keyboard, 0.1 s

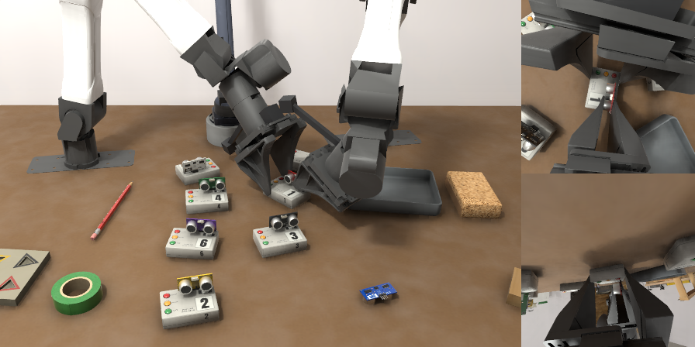R 29 464 781, 51 70 -50, 70 0 71, 49. L 68 443 755, -35 86 36, 71 -1 70, 13. Camera 480, 0 49 87, 100 0 0

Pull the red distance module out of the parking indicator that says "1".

R> x10 L> r3 x10
